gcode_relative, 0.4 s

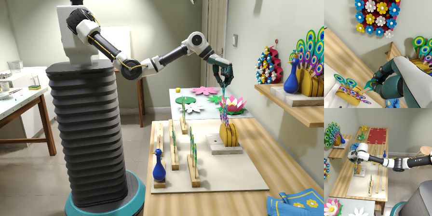R 602 -480 1059, 2 -26 -96, 98 -20 8, 0, tips 15 41 124, 24 52 125, 6 52 125, -10 42 56, -22 42 51. Base. Camera 128 -1397 1332, 19 92 -35, 97 -22 -4

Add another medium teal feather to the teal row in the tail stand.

G91 G1 X7.7 Y-20.6 Z-39.5 A3.4 B-0.9 C-0.3 S0.0
